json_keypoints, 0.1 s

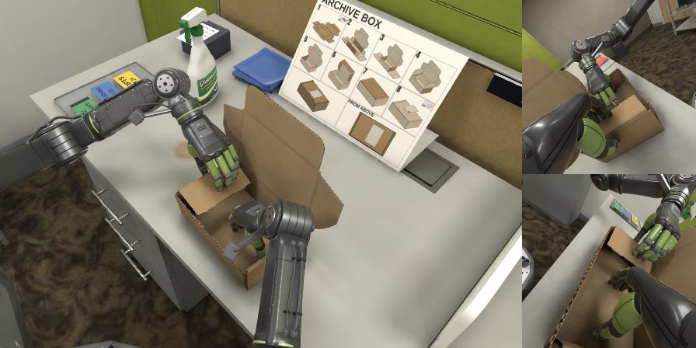R 517 0 16, 1 0 -100, 0 100 0, 80, tips 15 -2 124, 21 94 125, 4 92 124, -13 95 122, -28 95 107. L 519 149 74, 2 -25 -97, -9 97 -25, 42, tips 15 -21 124, 20 -77 125, 4 -80 124, -13 -78 122, -27 -80 109. Base. Camera 273 -398 781, 37 54 -76, 83 -56 1
{"right": {"points": [516.7, -1.0, 136.1, 517.3, -50.1, 15.9, 517.4, 49.4, 16.4], "thumb": [14.8, -1.6, 124.2], "index": [20.6, 93.7, 125.2], "middle": [3.8, 92.2, 124.1], "ring": [-12.6, 94.5, 121.8], "little": [-27.5, 95.2, 106.9]}, "left": {"points": [517.2, 178.6, 190.4, 516.5, 179.4, 66.4, 522.2, 119.1, 81.7], "thumb": [15.3, -21.0, 123.7], "index": [20.4, -77.1, 125.0], "middle": [3.8, -79.6, 124.4], "ring": [-12.6, -77.9, 121.9], "little": [-27.5, -79.9, 109.1]}, "base": [0.0, 0.0, 0.000]}

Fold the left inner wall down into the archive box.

{"right": {"points": [516.6, -0.6, 119.0, 515.9, -52.6, 0.2, 515.9, 46.1, -2.0], "thumb": [14.8, -0.3, 124.5], "index": [20.7, 92.2, 125.8], "middle": [3.7, 93.7, 125.3], "ring": [-12.5, 94.7, 121.7], "little": [-27.5, 95.4, 106.8]}, "left": {"points": [519.1, 165.7, 179.0, 518.4, 167.1, 58.0, 521.4, 135.7, 61.8], "thumb": [16.8, -41.4, 118.7], "index": [20.4, -63.1, 123.3], "middle": [3.8, -72.5, 123.6], "ring": [-12.6, -72.8, 121.9], "little": [-27.5, -74.7, 109.1]}}
